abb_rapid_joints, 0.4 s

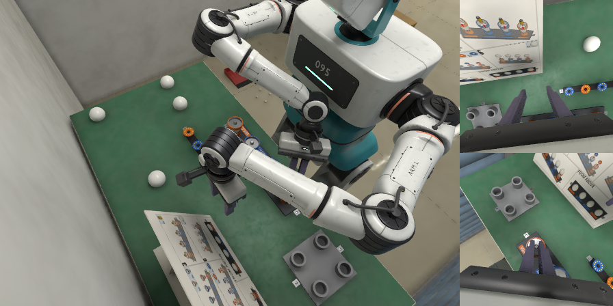R joints 105 -7 -104 119 -109 66 -94, 284 134 98, 28 28 -92, 72 -70 0, 11. L joints 95 22 -89 87 -86 93 -116, 490 80 148, 0 0 -100, 0 -100 0, 54. Torso joints 360. Base. Camera 639 329 848, -30 -44 -85, -84 54 1
T_ROB_R: MoveAbsJ [104.9,-6.5,-103.7,118.8,-108.7,66.3,-93.9], vmax, fine, tool0;
T_ROB_R: g_MoveTo 10.5;
T_ROB_L: MoveAbsJ [94.5,22.4,-88.7,86.7,-86.0,93.4,-115.6], vmax, fine, tool0;
T_ROB_L: g_MoveTo 54.2;
Set_torso [359.6];
Set_base [0.0,0.0,0.0];

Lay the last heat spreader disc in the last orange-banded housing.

T_ROB_R: MoveAbsJ [104.1,-6.9,-104.8,118.7,-110.0,65.9,-93.3], vmax, fine, tool0;
T_ROB_R: g_MoveTo 25.5;
Set_base [-0.1,0.0,0.0];
